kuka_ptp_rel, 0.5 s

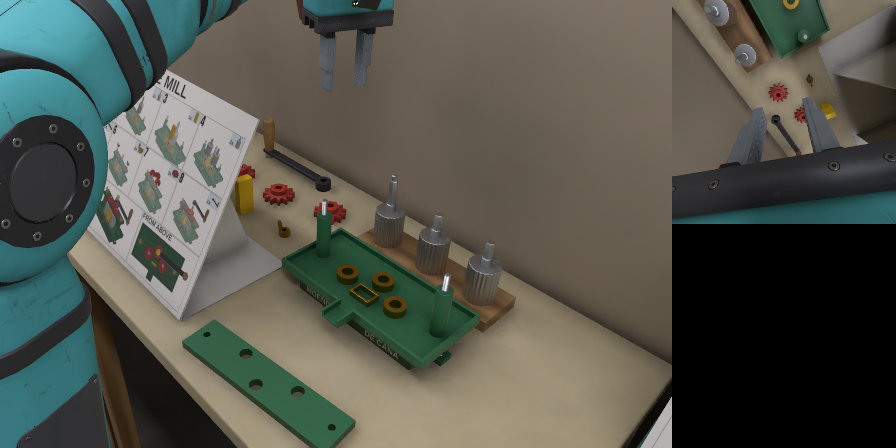R joints -29 0 86 1 94 -52, 573 287 294, 0 1 -100, -99 16 1, 40. Base. Camera 88 -318 591, 51 64 -57, 80 -60 4

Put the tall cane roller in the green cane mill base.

PTP_REL {A1 4.71, A2 2.02, A3 4.68, A4 -0.10, A5 -6.79, A6 -15.64}
